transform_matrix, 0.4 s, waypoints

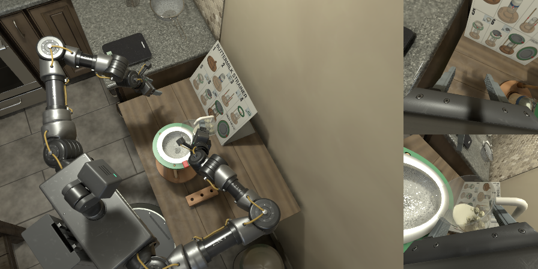R 538 75 300, 55 68 -49, 53 18 83, 84. L 543 383 236, 53 -5 -85, -9 -100 0, 68. Base. Camera 147 -336 1592, 27 27 -92, 75 -66 3
right matrix: -0.650 0.527 0.548 0.538 0.714 0.175 0.678 0.075 0.261 0.832 -0.490 0.300; gripper: 0.084
left matrix: 0.842 -0.086 0.533 0.543 -0.074 -0.996 -0.045 0.383 0.535 -0.001 -0.845 0.236; gripper: 0.068
base: 0.000 0.000 0.000

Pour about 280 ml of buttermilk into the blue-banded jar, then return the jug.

right matrix: -0.676 0.418 0.607 0.535 0.720 0.200 0.664 0.075 0.156 0.886 -0.436 0.292; gripper: 0.074
base: -0.001 0.000 0.000
